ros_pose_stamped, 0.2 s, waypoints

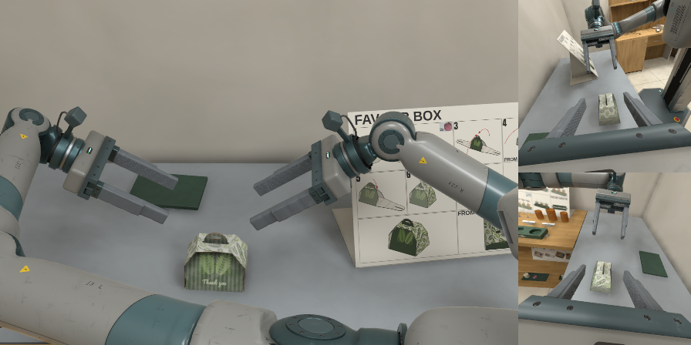R 535 383 175, -11 81 -58, 99 14 0, 90. L 511 551 179, 13 -88 -47, -99 -14 0, 90. Camera -381 216 862, 82 15 -55, 19 -98 2
right_pose: {position: {x: 0.5347, y: 0.3834, z: 0.1749}, orientation: {x: -0.582, y: -0.670, z: -0.302, w: 0.348}}
right_gripper: {position: 0.0898}
left_pose: {position: {x: 0.5107, y: 0.5506, z: 0.1791}, orientation: {x: 0.646, y: -0.562, z: 0.391, w: 0.337}}
left_gripper: {position: 0.0899}

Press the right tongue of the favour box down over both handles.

finished: true
